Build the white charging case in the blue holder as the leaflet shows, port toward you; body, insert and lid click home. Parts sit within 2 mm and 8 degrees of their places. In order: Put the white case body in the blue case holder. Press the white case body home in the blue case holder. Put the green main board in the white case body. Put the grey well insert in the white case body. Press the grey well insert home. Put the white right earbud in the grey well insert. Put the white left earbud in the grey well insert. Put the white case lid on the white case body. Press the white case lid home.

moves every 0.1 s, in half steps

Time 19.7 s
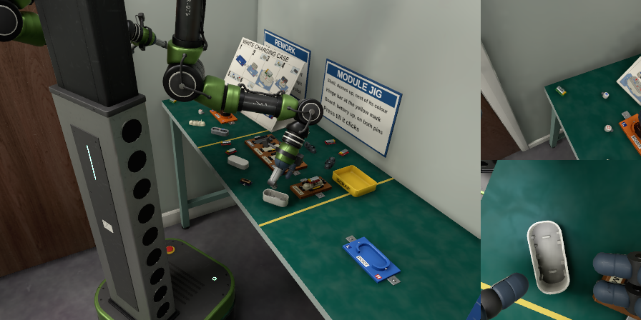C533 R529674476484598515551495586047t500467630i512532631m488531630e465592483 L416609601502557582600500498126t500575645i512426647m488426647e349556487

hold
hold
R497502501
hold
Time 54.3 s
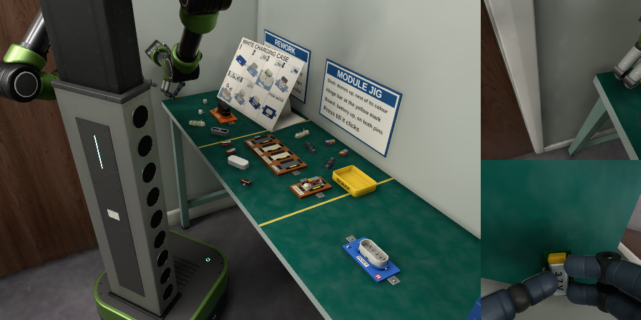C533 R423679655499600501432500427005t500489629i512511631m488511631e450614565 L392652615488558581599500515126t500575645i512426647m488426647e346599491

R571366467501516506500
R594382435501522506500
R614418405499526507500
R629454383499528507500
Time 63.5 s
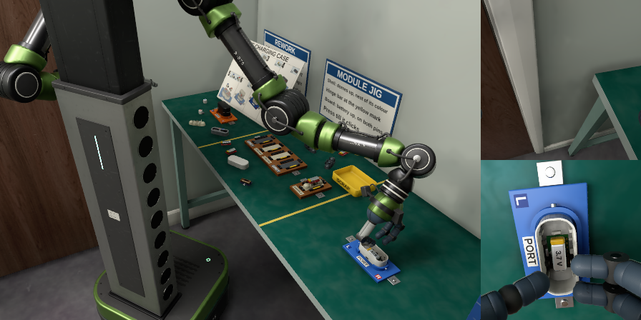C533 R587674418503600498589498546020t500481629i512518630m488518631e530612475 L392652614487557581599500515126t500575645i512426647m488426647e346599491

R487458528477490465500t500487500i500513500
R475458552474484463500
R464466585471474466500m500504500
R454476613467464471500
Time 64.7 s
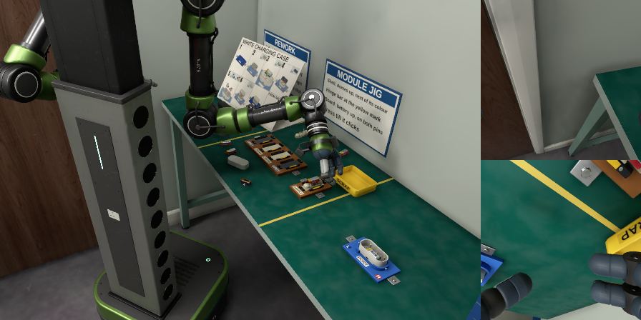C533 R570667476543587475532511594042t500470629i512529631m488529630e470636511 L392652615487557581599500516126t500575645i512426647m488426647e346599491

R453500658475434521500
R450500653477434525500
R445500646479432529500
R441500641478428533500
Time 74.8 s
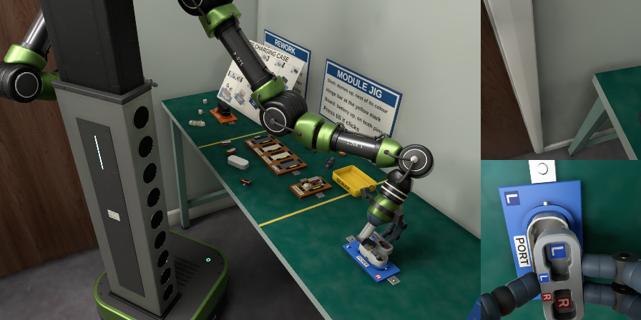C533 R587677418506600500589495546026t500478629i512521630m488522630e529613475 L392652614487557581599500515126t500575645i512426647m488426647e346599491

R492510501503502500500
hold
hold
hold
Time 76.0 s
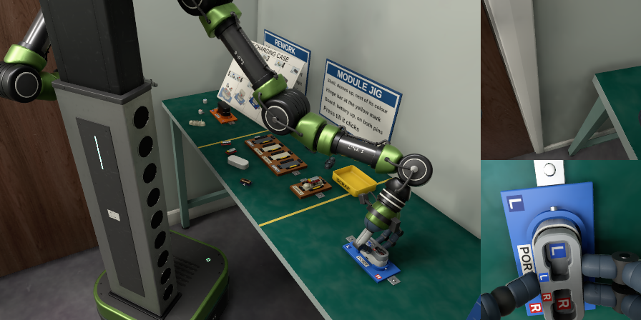C533 R586681418503600501589497545026t500478629i512521630m488521630e530611474 L392652614487557581599500515126t500575645i512426647m488426647e346599491

R499508502
hold
R499498502
hold
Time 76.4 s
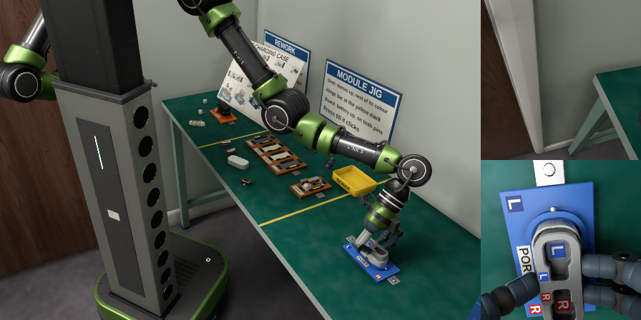C533 R586681418503600501589497545026t500478629i512521630m488521630e530611474 L392652614487557581599500515126t500575645i512426647m488426647e346599491

hold
hold
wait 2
Rt500507497
Rt500503499i500497499m500497499
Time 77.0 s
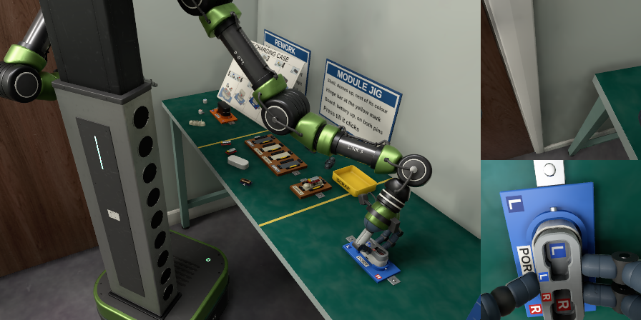C533 R586681418503600501589497545026t500478629i512521630m488521630e530611474 L392652614487557581599500515126t500575645i512426647m488426647e346599491

Rt500499500i500501500m500501500
Rt500498500i500502500m500502500
Rt500497500i500503500m500503500
Rt500497500i500504500m500503500
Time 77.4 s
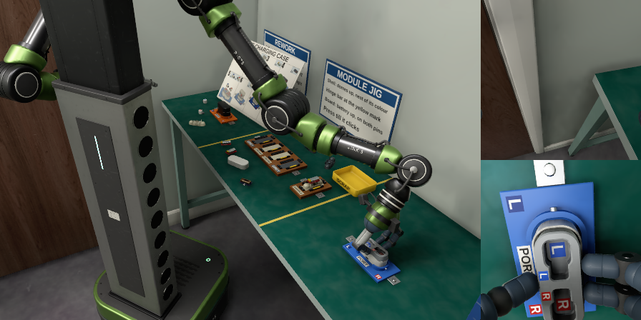C533 R586681418503600501589497545031t500475629i512524631m488524630e530611474 L392652614487557581599500515126t500575645i512426647m488426647e346599491

hold
hold
R499496502t500499500
R499490502m500501501
R499484502
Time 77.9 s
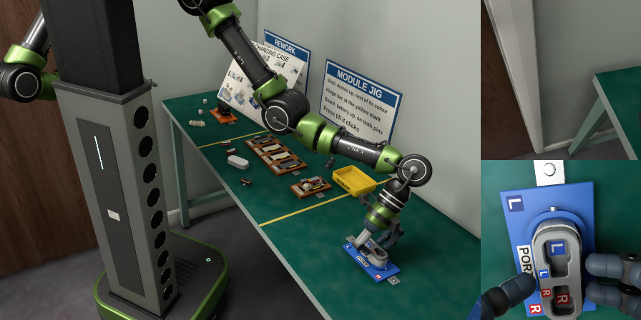C533 R586681418503600501589497545036t500473630i512526631m488525630e530611474 L392652614487557581599500515126t500575645i512426647m488426647e346599491

R499478502
R499476502
R499478502
Rt500502500i500498500m500498500
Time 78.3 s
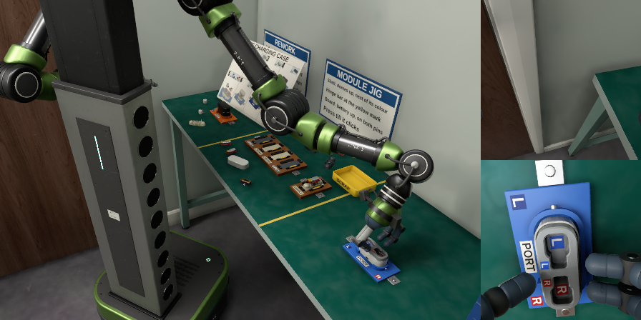C533 R586678418503600501589497545036t500473630i512526631m488526631e530612474 L392652614487557581599500515126t500575645i512426647m488426647e346599491

R499492502501500498500t500510500i500490500m500490500
Rt500512500i500488500m500488500
R497500500t500509500i500491500m500491500
Rt500504498i500497499m500496499
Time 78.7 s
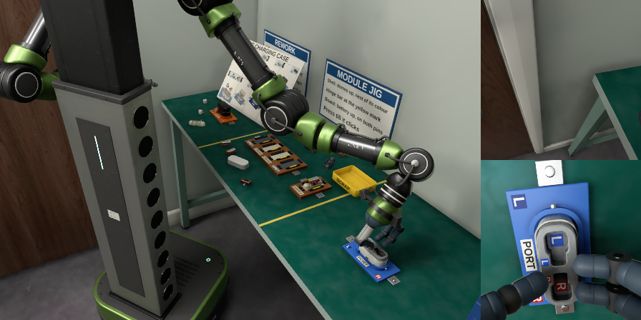C533 R586677418504600501589496545016t500483630i512516631m488516631e529612474 L392652614487557581599500515126t500575645i512426647m488426647e346599491

R499504502t500503500i500496500m500496500
R499506502t500505498i500497499m500497499
R499510502t500500501i500499500m500499500
R499512502t500502499i500498499m500498499
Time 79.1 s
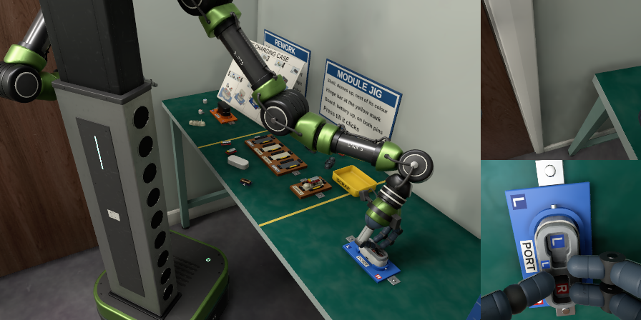C533 R586678417504600501589496545009t500487628i512513630m488513630e529612474 L392652614487557581599500515126t500575645i512426647m488426647e346599491

R499516502t500499501i500500501m500500501
R499518502t500502499i500498499m500498499
R500522503t500506498i500495498m500495498
R500526503t500507497i500494497m500494497
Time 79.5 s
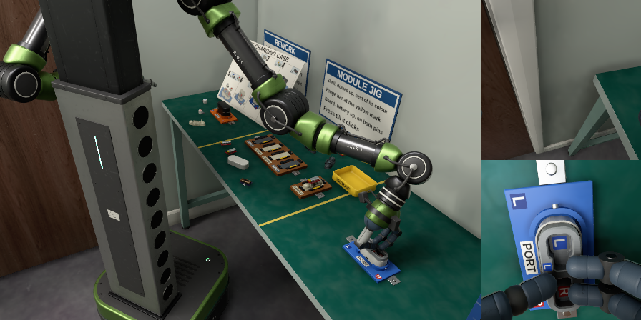C533 R586679417504600501589496545005t500490626i512512629m488511629e530611473 L392652615488557581599500515126t500575645i512426647m488426647e346599491

R500526503i500495498
Rt500501500i500497500
R496520505t500497503i500500503m500501502
Rt500495505i500503504m500503504
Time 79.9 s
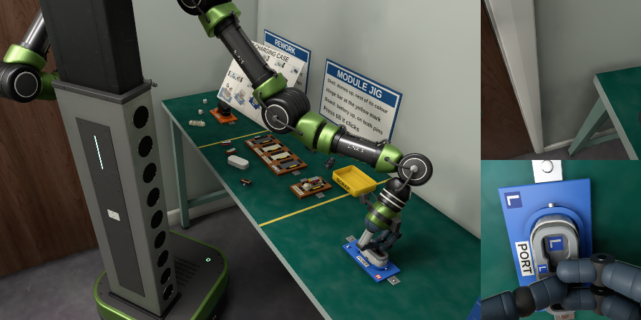C533 R587680417504600501589496545000t500495623i512506625m488506626e530611473 L392652615488557581599500515126t500575645i512426647m488426647e346599491

Rt500494505m500504504
Ri500505504m500505504
R495522503t500493506i500505505
R495528503
R495536503t500492506m500506505
R495542503
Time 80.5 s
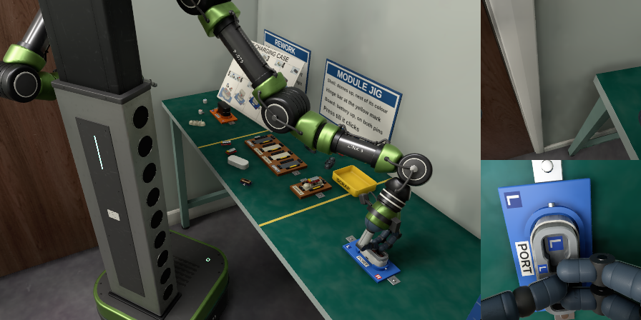C533 R587680417505600501589495545000t500495623i512506625m488506626e531610473 L392652615488558581599500515126t500575645i512426647m488426647e346599491

R495548503i500506505
hold
hold
hold
hold
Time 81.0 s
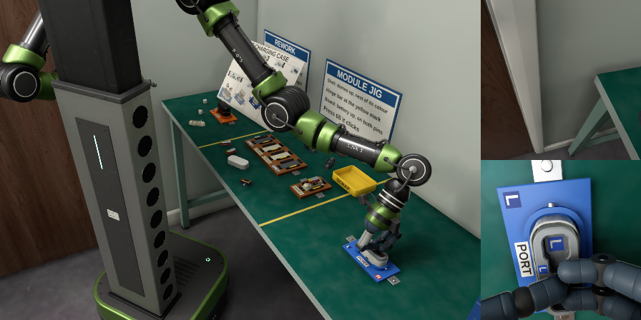C533 R587681417505600501589495545000t500495622i512507624m488506625e531610473 L391653615488558581599499515126t500575645i512426647m488426647e346599491

R497522503500500503500
R500498503500500500500
R508474512500502497500t500491507i500506506m500506505
R518452522499502492500t500489507i500508506m500508505
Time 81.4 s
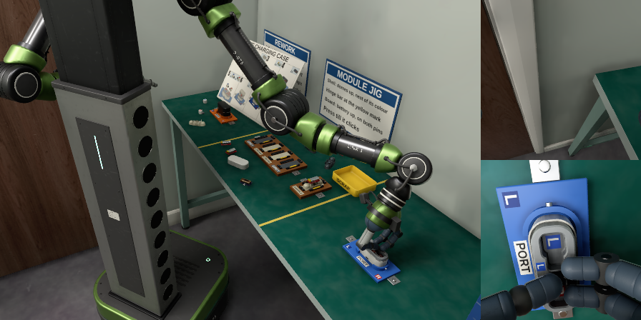C533 R588679418506600501589494545003t500490627i512511629m488510629e530612474 L392652614487557581599500515126t500575645i512426647m488426647e346600491

R525436542494504482500t500485504i500512502m500512502
R527424558487504471500i500510501m500510501
R517426581481504464500
R504432596477504458500
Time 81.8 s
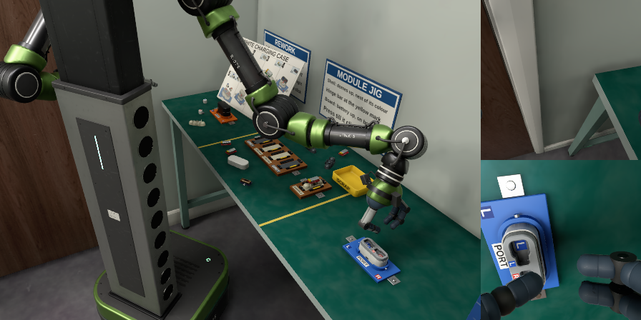C533 R592668426521598493588484544026t500478629i512521631m488521631e524619481 L392652614487557581599500516126t500575645i512426647m488426647e346599491

R489450620473504454500
R477470642471504450500
R468494662469504446500
R462508673470506445500
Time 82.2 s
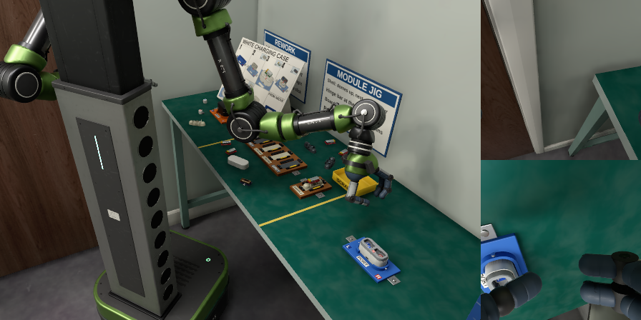C533 R590663448546586477583468546027t500477629i512521631m488521631e505631498 L392652614487557581599500516126t500575645i512426647m488426647e346599491

R458518680472506446500
R457522682477506450500
R454524682484504456500
R451522680490500461500
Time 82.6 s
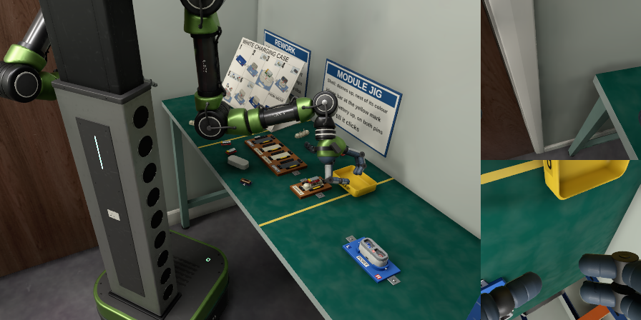C533 R584666477565567465574453548027t500477629i512521631m488521631e479637510 L392652615487557581599500516126t500575645i512426647m488426647e346599491

R447520679497498469500
R442518678503494474500
R439514675510490485500
R433510673518486494500
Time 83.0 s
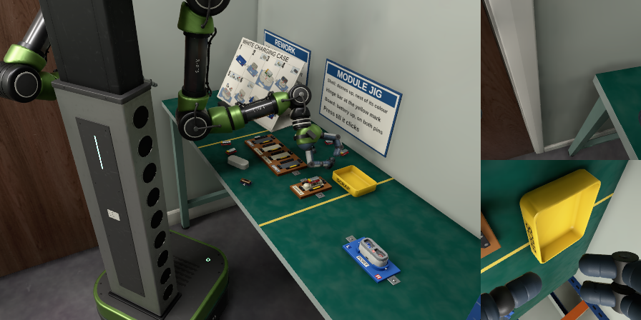C533 R575669505575558468566443549027t500477629i512521631m488521631e464636507 L392652615487557581599500515126t500575645i512426647m488426647e346599491

R429506669524480502500
R421502666528476507500
R412498661531474510500
R405496657534470509500
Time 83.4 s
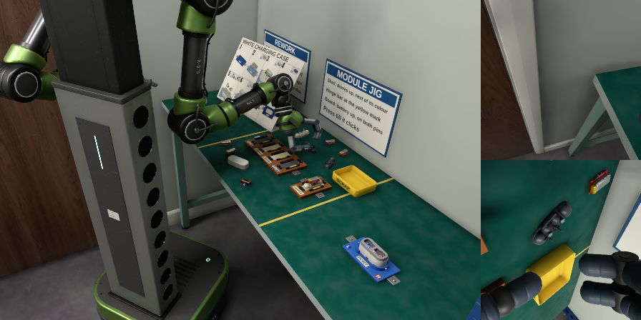C533 R562669532576563485561437548027t500477629i512521631m488521631e461635500 L392652615487557581599500515126t500575645i512426647m488426647e346599491

R399492652536466506500
R392490647537464505500
R387486638541460507500
R382484631544456513500
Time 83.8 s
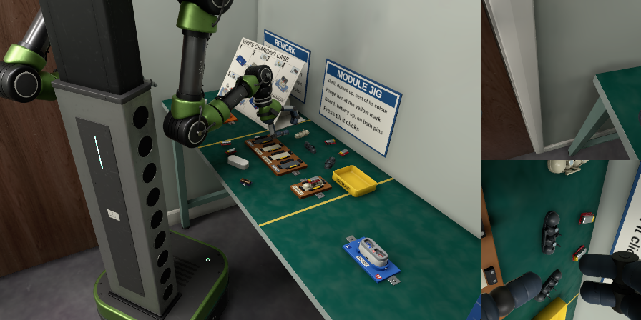C533 R545667555575565513554429546027t500477629i512521631m488521631e461633491 L392652615487557581599500515126t500575645i512426647m488426647e346599491

R379482623545454521500
R375480620541452529500
R372478615536452538500
R371476614531452541500
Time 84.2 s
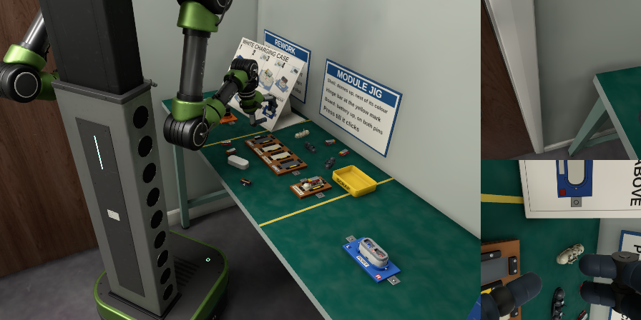C533 R525664574557569544554428543027t500477629i512521631m488521631e462632484 L392652615487557581599500515126t500575645i512426647m488426647e346599491

R367476611527454543500
R365476611528454541500
R363478607528454541500
R361478606528452541500
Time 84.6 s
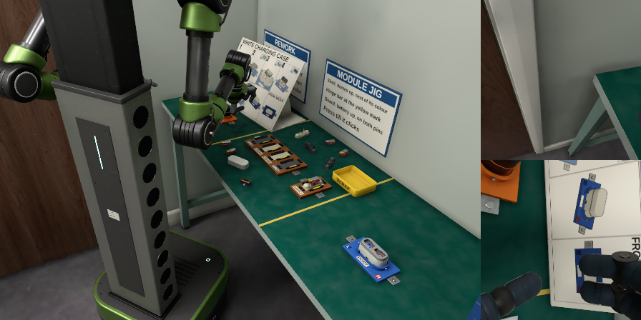C533 R503660592529570565558433546027t500477629i512521631m488521631e468633486 L392652615487557581599500515126t500575645i512426647m488426647e346599491

R361480606527452543500
R363482607524452546500
R364484609519452549500
R366488613512452551500
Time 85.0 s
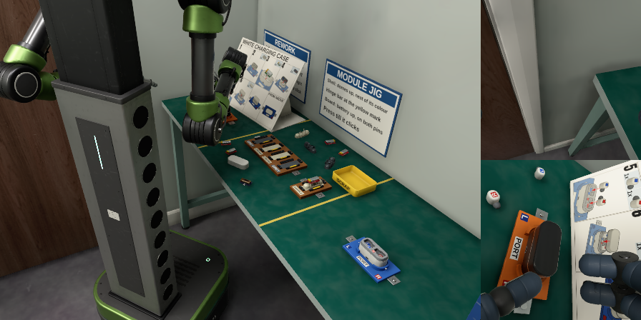C533 R480658609494564576561442554027t500477629i512521631m488521631e473635494 L392652615487557581599500515126t500575645i512426647m488426647e346599491

R369500615504452552500
R376518613498454553500
R394558594494456552500
R416596568492458548500
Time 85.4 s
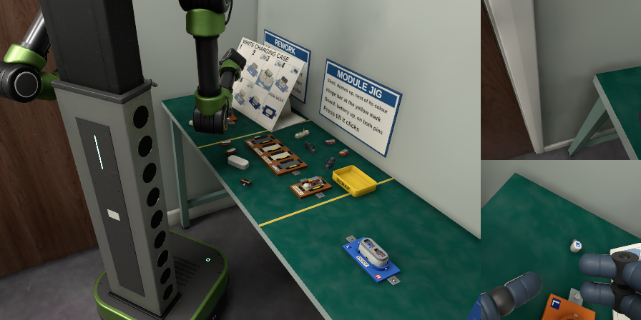C533 R460662625459559570560460569027t500477629i512521631m488521631e478637513 L392652615487558581599500515126t500575645i512426647m488426647e346599491

R445614532489466535500
R465606505489476522500
R484572492494486511500
R492538491
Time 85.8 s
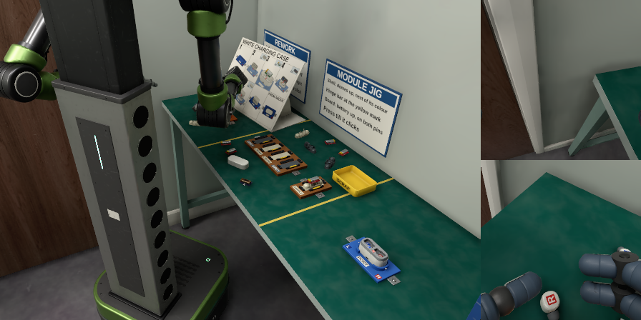C533 R454678627443556560554471579027t500477629i512521631m488521631e479636522 L392652615487558581599500515126t500575645i512426647m488426647e346599491

hold
hold
hold
hold
R500514500
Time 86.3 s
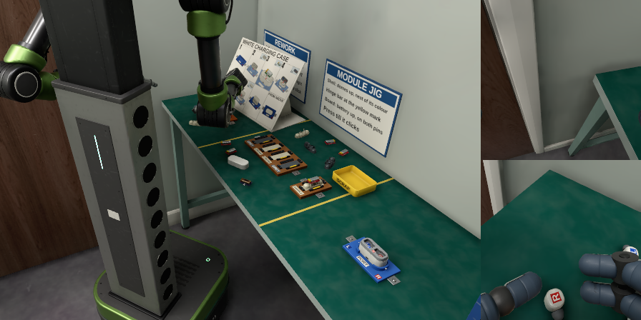C533 R453679626442556560554471579027t500477629i512521631m488521631e479636523 L392652615487558581599500515126t500575645i512426647m488426647e346599491

R500530500
R498538499
R500536497
R501524498
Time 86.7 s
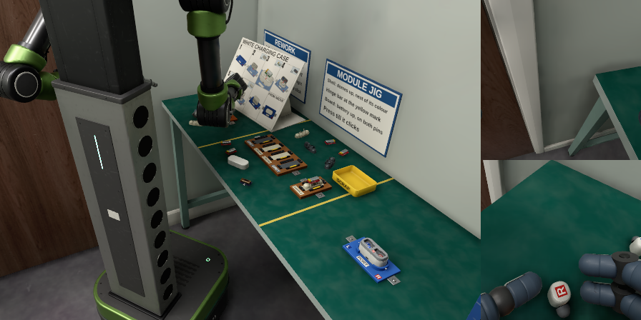C533 R453684626442556560554471579027t500477629i512521631m488521631e479636523 L392652615487558581599500515126t500575645i512426647m488426647e346599491

hold
hold
Rt500504500i500496500m500496500
Rt500505500i500495500m500495500
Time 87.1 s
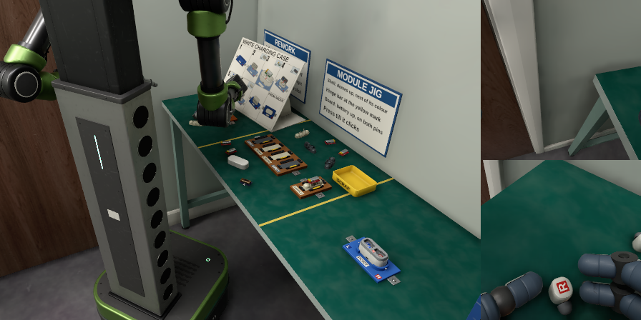C533 R453685626442556560554471579024t500479629i512520631m488520631e479636523 L392652615487558581599500515126t500575645i512426647m488426647e346599491

Ri500495500m500495500
Rt500505500i500495500m500495500
Rt500505500i500495500m500495500
Rt500505500i500495500m500495500
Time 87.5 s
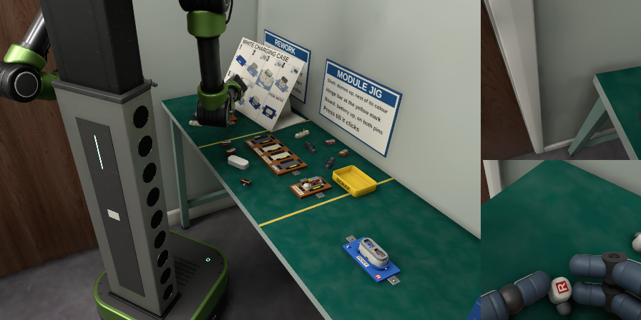C533 R453685626442556560554471579013t500485629i512514631m488514631e479636523 L392652615487558581599500515126t500575645i512426647m488426647e346599491

Rt500502500i500495500m500498500
Rt500499500i500495500m500500499
Ri500495500m500500499
Ri500495500
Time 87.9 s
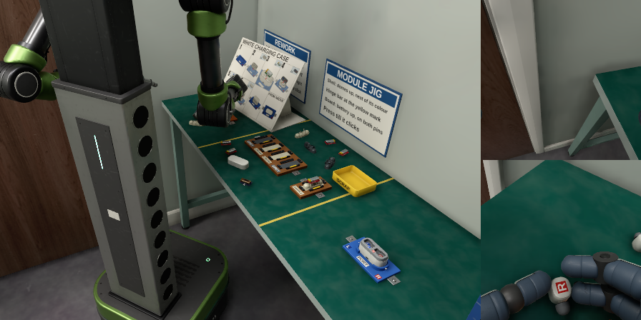C533 R453685626442556560554471579011t500484630i512509631m488514631e479636523 L392652615487558581599500515126t500575645i512426647m488426647e346599491

Rt500501500i500497500
Rt500503498i500499498m500498499
Rt500505497i500499498m500497498
hold
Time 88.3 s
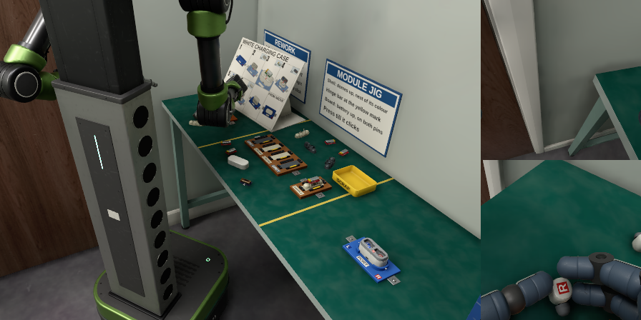C533 R453685626442556560554471579007t500486628i512506629m488514630e479636523 L392652615487558581599500515126t500575645i512426647m488426647e346599491

Rm500496499
Rt500503499
hold
hold
Rm500496498
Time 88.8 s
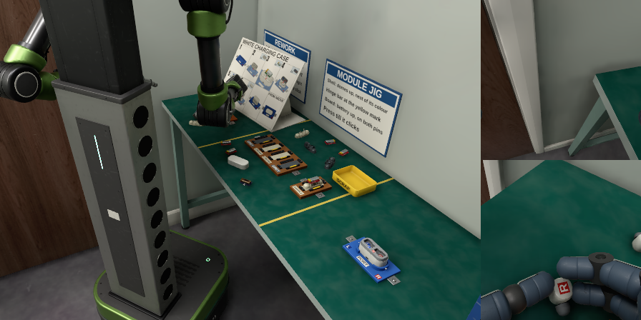C533 R453685626442556560554471579006t500487628i512506629m488514631e479636523 L392652615487558581599500515126t500575645i512426647m488426647e346599491

hold
hold
R498498499
hold
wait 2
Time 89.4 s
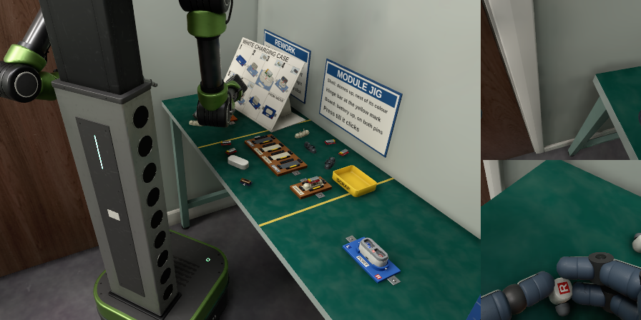C533 R453685626442556560554471579006t500487628i512506629m488514631e479636523 L392652615487558581599500515126t500575645i512426647m488426647e346599491

R501466498496502502500
R504432498491508505500
R520398485480518509500
R538388466469530513500
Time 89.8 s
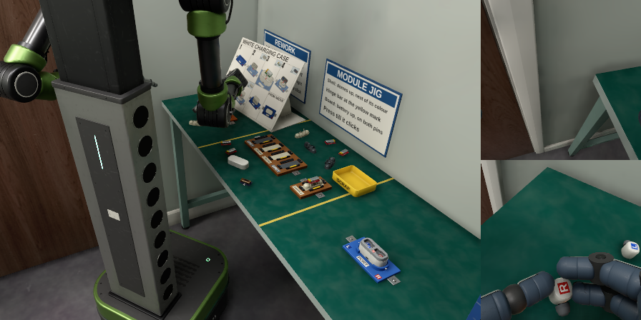C533 R454677626444557559557476578006t500487628i512506629m488514631e479636522 L392652615487558581599500515126t500575645i512426647m488426647e346599491

R564404438458544517500
R584432416451554519500
R598464402446562518500
R604482399446566518500
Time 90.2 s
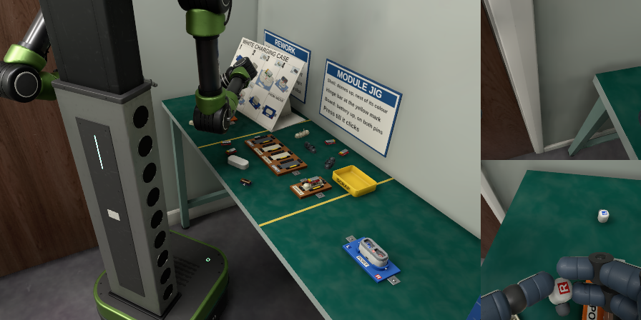C533 R466665615454567558578499563006t500487628i512506629m488514631e478637513 L392652615488557581599500515126t500575645i512426647m488426647e346599491

R605492400446570515500
R605496403446572512500t500502500i500499500m500495498
R604498404446572510500
R604498404447574505500
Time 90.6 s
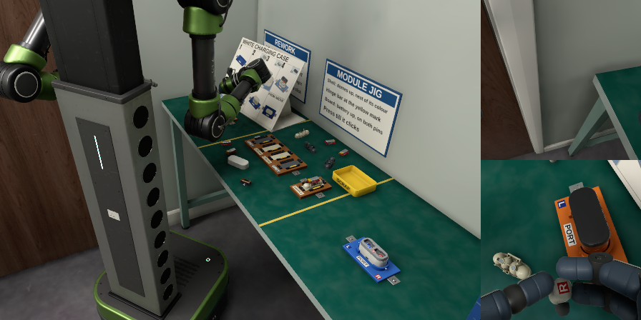C533 R483664599469581551595520526006t500486629i512505629m488514630e473636503 L392652615488557581599500515126t500575645i512426647m488426647e346599491

R604498404448576501500
R604498402449576497500
R602498400451576491500
R602500398455576486500
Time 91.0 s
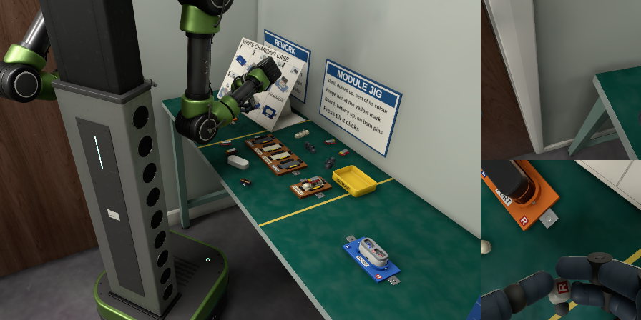C533 R500663584487593535596520480006t500486630i512505629m488513630e467636500 L392652615488557581599500515126t500575645i512426647m488426647e346599491

R602500392458576479500
R601500389460576473500
R599500385461574468500
R599500382463572467500
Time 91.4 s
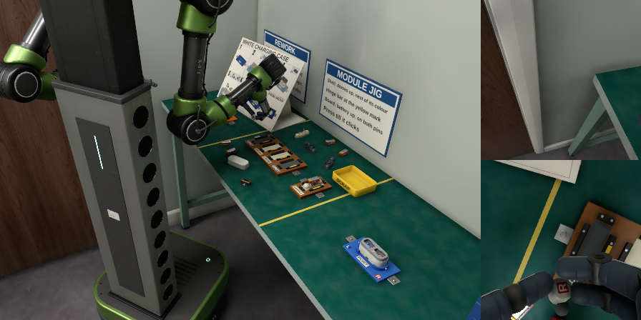C533 R517664566509599514581501441006t500486630i512505629m488513630e460634498 L392652615488557581599500515126t500575645i512426647m488426647e346599491

R599500377464568468500
R600500372464568471500
R596500367465566476500
R596500361466566482500
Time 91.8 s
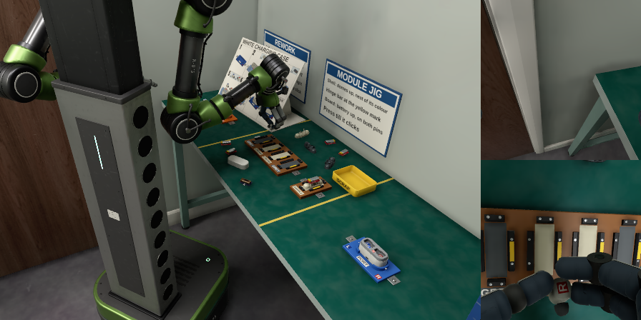C533 R532663546525596489552477418006t500486630i512505629m488513630e456634499 L392652615488557581599500515126t500575645i512426647m488426647e346599491

R592500356469566487500
R592502350474566491500
R587502346475564490500
R584502344475562490500
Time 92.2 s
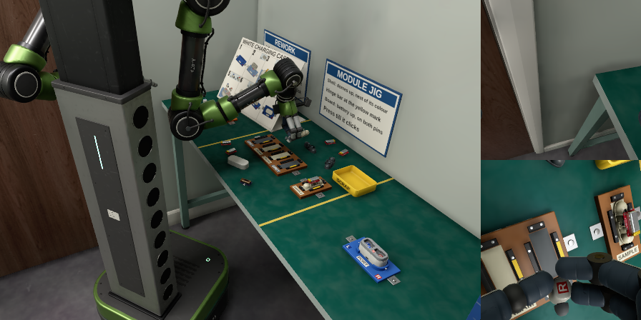C533 R547663522522592466519462409006t500486630i512505629m488513630e459635506 L392652615488557581599500515126t500575645i512426647m488426647e346599491

R579502340475560487500
R575502339473558486500
R572502337473558483500
R568502336473556483500
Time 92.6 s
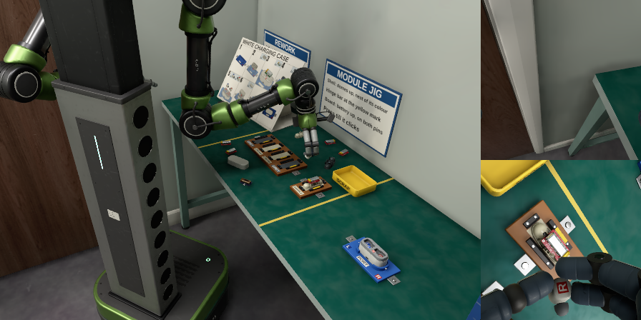C533 R557664500515586451490452413006t500486630i512505629m488513630e467636510 L392652615488557581599500515126t500575645i512426647m488426647e346599491

R564502333472554480500
R561502330472554480500
R560502329472552477500
R558500328473550473500
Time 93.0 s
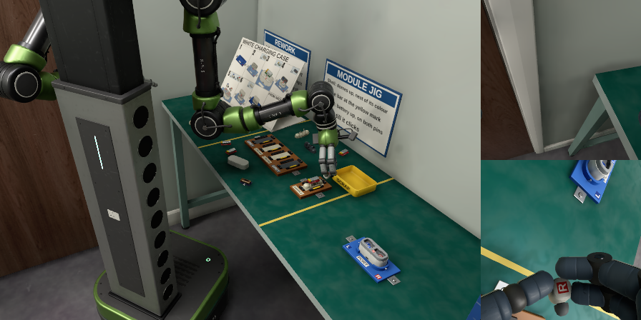C533 R568664470504576435457443430006t500486630i512505629m488513630e478637510 L392652615488557581599500515126t500575645i512426647m488426647e346599491

R555500328473546470500
R555500328475544467500
R555502328477540465500
R557502327476538463500
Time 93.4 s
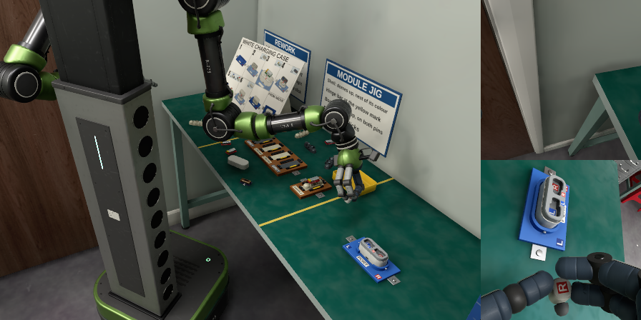C533 R577664443498567426432445452006t500486630i512505629m488513630e488636506 L392652615488557581599500515126t500575645i512426647m488426647e346599491

R558506328478534461500
R559512336479530462500
R552530367484524469500
R540546404489516476500t500504498
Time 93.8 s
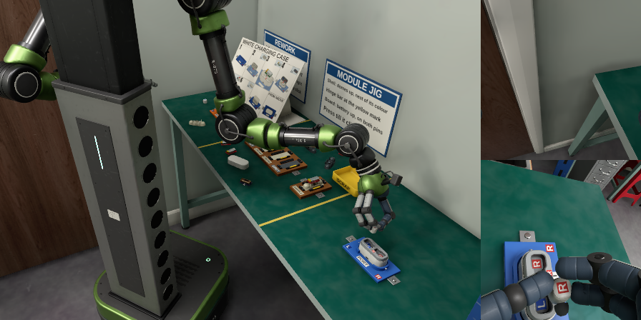C533 R586666417496560420415456472006t500486630i512505629m488513630e499633498 L392652614488557581599500515126t500575645i512426647m488426647e346599491

R524540445493508484500
R512524473
hold
hold
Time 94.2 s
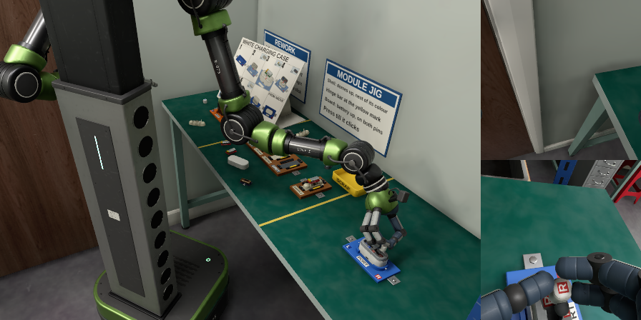C533 R589671410497558418411461476006t500486629i512505629m488513630e501632496 L392652614487557581599500515126t500575645i512426647m488426647e346599491

hold
R499500502
R499502502500496497500
R499506504499490489500
